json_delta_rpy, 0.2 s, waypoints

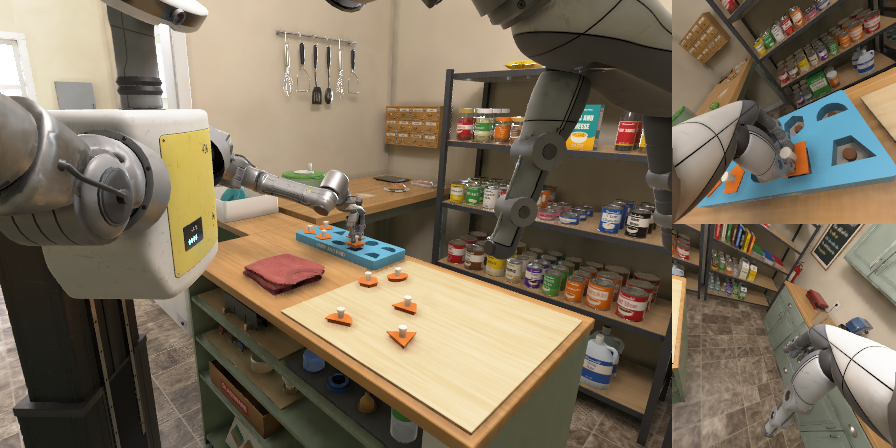R 532 -415 436, 0 0 -100, 100 0 0, 104, tips 9 -10 133, 25 112 135, 7 113 135, -11 113 131. L 424 657 79, 2 3 -100, -51 -86 -4, 8, tips 16 -35 134, 26 -61 135, 7 -59 135, -11 -46 61. Base. Camera 370 -659 515, -1 96 -28, 100 1 0

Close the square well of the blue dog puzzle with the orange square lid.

{"right": {"position": {"x": -0.1, "y": -0.1, "z": 0.0}}, "left": {"position": {"x": -1.1, "y": 0.2, "z": -4.0}, "rotation": {"roll": 1.2, "pitch": -0.6, "yaw": 3.0}, "grip": 0.00, "thumb": {"thumb_x": 1.0, "thumb_y": -7.0, "thumb_z": -2.0}, "index": {"index_x": -1.4, "index_y": 6.0, "index_z": -2.0}, "middle": {"middle_x": -0.1, "middle_y": 1.4, "middle_z": -0.5}, "ring": {"ring_x": 0.0, "ring_y": 0.2, "ring_z": -0.7}}, "base": {"forward": 0.2, "left": -0.1, "turn_left": 0.0}}
